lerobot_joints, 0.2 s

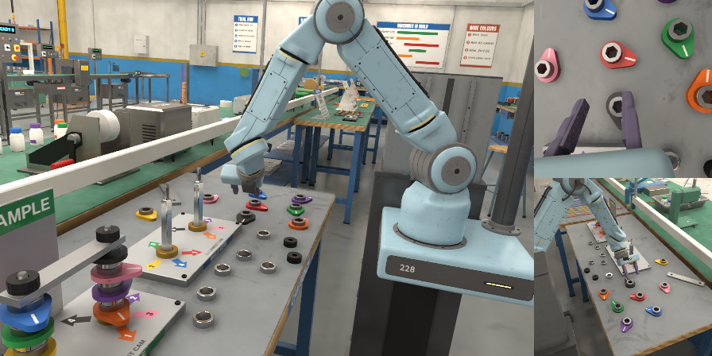R joints 67 38 -7 117 -66 54 -50, 67 -443 76, -64 -7 -76, -10 99 0, 46. Torso joints 496. Camera 1038 -144 404, -93 -26 -27, -28 96 6
{"j1.pos": 67.4, "j2.pos": 38.5, "j3.pos": -7.4, "j4.pos": 117.4, "j5.pos": -66.2, "j6.pos": 53.9, "j7.pos": -49.6, "grip.pos": 64, "t1.pos": 495.6}

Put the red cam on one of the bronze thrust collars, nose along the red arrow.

{"j1.pos": 73.0, "j2.pos": 40.6, "j3.pos": -9.2, "j4.pos": 115.1, "j5.pos": -62.5, "j6.pos": 54.5, "j7.pos": -50.4, "grip.pos": 64, "t1.pos": 495.2}
